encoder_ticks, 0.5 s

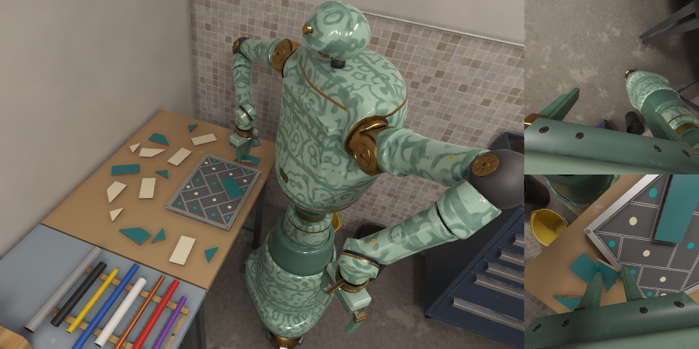R joints 27 75 -82 141 57 -84 -14, 176 -287 858, 0 -1 -100, 92 39 0, 33. L joints 2 126 -46 138 93 -37 45, 212 441 997, 0 0 -100, -1 -100 0, 110. Torso joints 406. Base. Camera 599 713 1808, -33 -64 -69, -92 39 8
2354,2899,1118,3648,2692,1096,1894,33,2067,3480,1521,3615,3105,1626,2565,110,406,0,0,2048

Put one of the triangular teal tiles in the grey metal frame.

2370,2772,1080,3636,2700,978,1740,22,2068,3480,1521,3615,3105,1626,2566,110,406,0,0,2048
